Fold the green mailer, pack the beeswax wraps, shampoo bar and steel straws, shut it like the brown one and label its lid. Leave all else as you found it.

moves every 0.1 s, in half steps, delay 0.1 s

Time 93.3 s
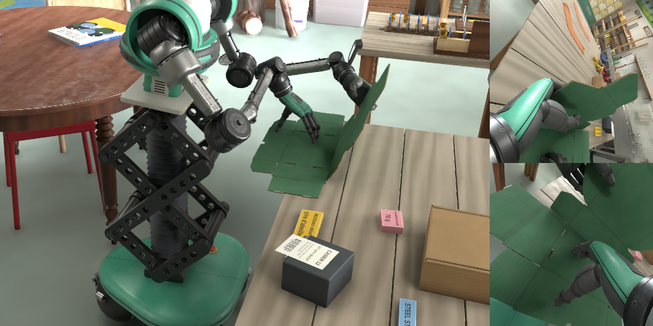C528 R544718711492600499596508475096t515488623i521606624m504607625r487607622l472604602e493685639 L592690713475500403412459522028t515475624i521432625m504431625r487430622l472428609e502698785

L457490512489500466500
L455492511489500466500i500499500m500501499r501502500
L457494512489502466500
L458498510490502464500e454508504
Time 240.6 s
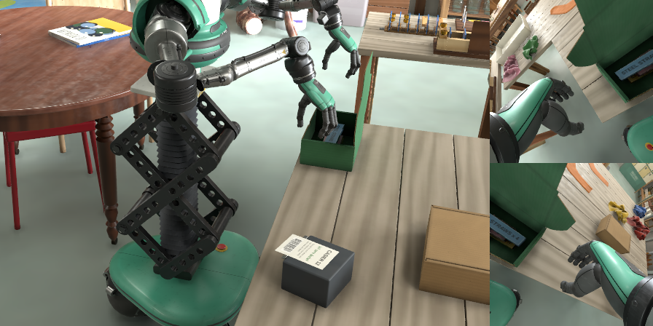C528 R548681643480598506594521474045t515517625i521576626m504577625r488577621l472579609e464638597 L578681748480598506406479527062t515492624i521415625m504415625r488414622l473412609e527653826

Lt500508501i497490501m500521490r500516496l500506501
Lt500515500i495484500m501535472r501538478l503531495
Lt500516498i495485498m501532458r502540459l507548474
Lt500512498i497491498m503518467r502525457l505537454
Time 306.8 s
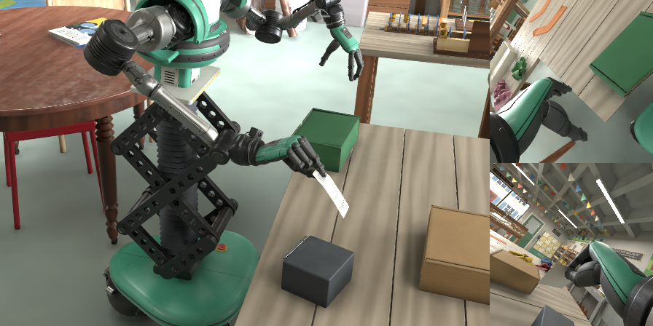C528 R546669563577553466549415480000t515541624i517551625m506545563r490543555l478542551e429617599 L578680746484598512419480555093t515508624i521401626m504397625r488397622l472397603e526669816

R540474592499476508500 L500496489500538500500t500500501m500501500l501503502
R540478594499476508500 L500496489500538500500l500502501
R539482596500476506500 L502496490500538500500t500499499i500494498r500501500l500501501
R539488596499476508500 L500496487500538500500i500500498m500505500r500504500l500504502
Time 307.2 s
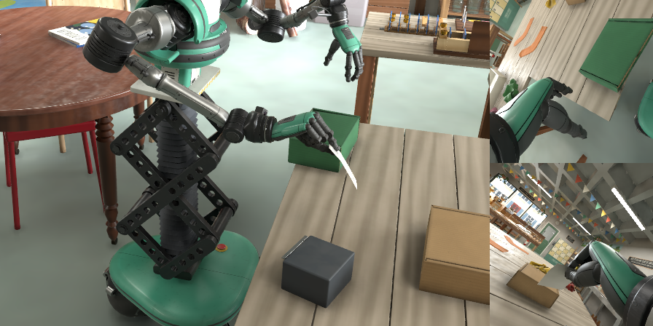C528 R554664583579557479556418490000t515541624i517551625m506545563r490543555l478542551e428616600 L578679743488598517438479575089t515506625i521404627m504400625r488399622l472401605e528667815

R538492598501474509500 L500496487498536499500t500497499i500503498m500505500
R536494599501474509500 L500496489498536499500t500496500i500501499m500505500r500504500
R534496598501474509500 L500496489501538498500t500488501i500501500m500504500r500504500
R533496600501472509500 L500496489501538498500t500498500m500502500r500501500
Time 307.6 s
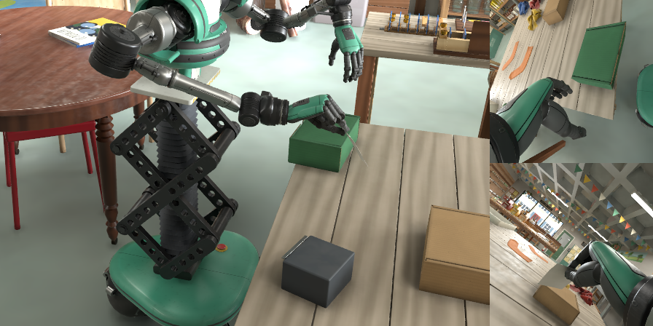C528 R562662605578562493562422501000t515541624i517551625m506545563r490543555l478542551e432619598 L578678741493598519460480590081t515502624i521406626m504405625r488403622l472405607e530667813

R531498599502470507500 L500496489500538500500t500492500i500506500m500502500r500505500l500504502
R529498600504468508500 L500496489500538500500t499501499i500500499m500502500r500501500l500502501
R524498596504468506500 L500496489500536500500t500495499i501504499m500508500r500506500l500506502
R517496575503474503500 L501498492500528500500t500496500i501508500m500512500r500510500l500507501
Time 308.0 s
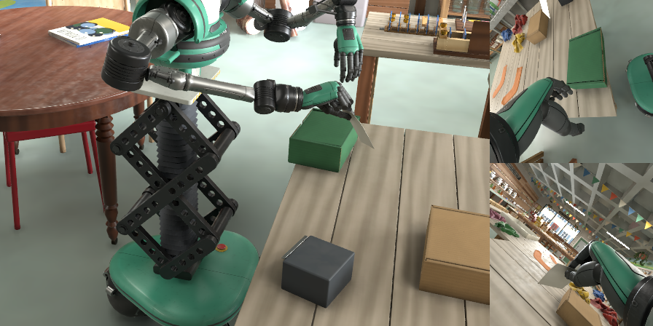C528 R568662626574567509565426514000t515541624i517551625m506545563r490543555l478542551e438626596 L579678739500598520487480597070t515494625i520409626m504408625r488408622l472408608e533666810

R511498549504482501500 L500498496500520500500t500495500i500511500m500505500r500511500
R507498537504484501500 L499498497500514500500t500495500i500506500m500505500r500504500l500504500
R507498539503484499500 L498498495500514500500t500495500m500502500r500502500l500502500
R506500541503486499500e513548505 L500498496500514500500t499500500i500499500m500501500r500499500l500499500
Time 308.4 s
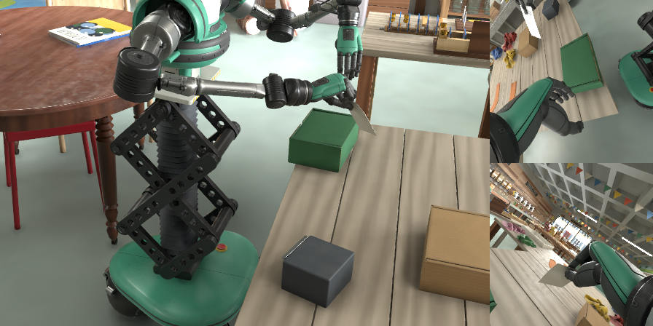C528 R571661639570568522564426523000t515541624i517551625m506545563r490543555l478542551e443632596 L579677738504598520503480598056t515489624i521418625m504417625r488418622l472415609e535665808

R506504536504486501500e508570512 L500498496500514500500t500502500m500499500l500499500
R503502533504484500500e506580517 L500498496500516500500t500502500e508488501
R503498533503484497500e509576521 L500498496500518500500m500499500e511482506
R503496537503482497500 L501496496500516500500
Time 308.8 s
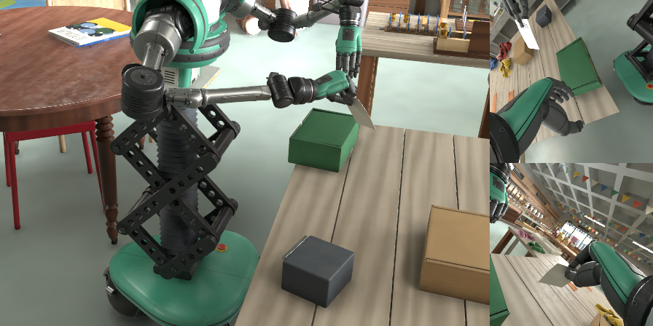C528 R571662647567567531561426528000t515541624i517551625m506545563r490543555l478542551e445645598 L579677736506598520514480597056t515489624i521418625m504418625r488417622l472415609e536664807

R503500544505480498500 L500498494500520500500t500498500i500501500m500501500r500502500l500502500
R502504556508472496500 L499498491500530500500t500492500i500504500m500502500e513484494
R499508566508466495500 L499498491500530500500t500498500i500501500m500501500e515476501
R496512569509464493500 Li500501500m500501500
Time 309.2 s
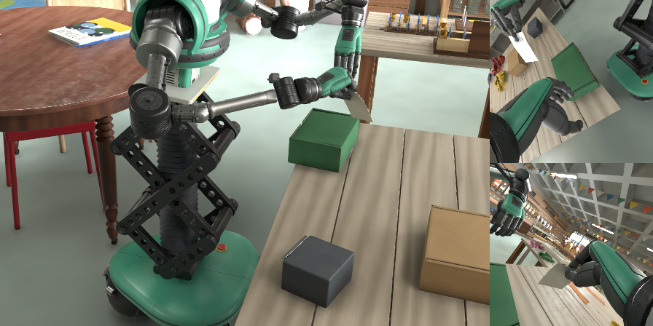C528 R572662657563564544554423535000t515541624i517551625m506545563r490543555l478542551e449660603 L579677735509598519530479593052t515486624i521419625m504419625r488419622l472417609e539661806

R492518567509464493500
R487522568507464492500
R484528566507464492500
R482532566509464493500
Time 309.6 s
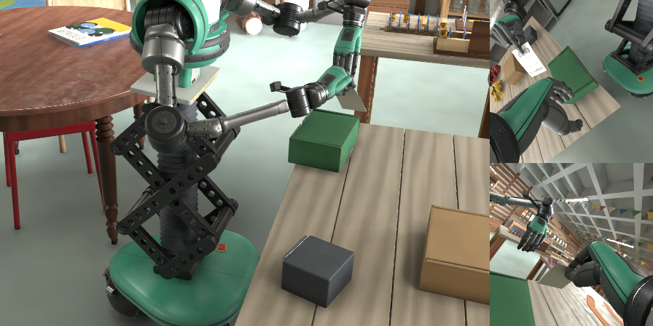C528 R570665672553558562540419543000t515541624i517551625m506545563r490543555l478542551e457674613 L579677734511598518536479591051t515486624i521420625m504420625r488419622l472417609e540659806

R478536564508464495500
R474538565507464494500
R478530554507470494500
R487514529
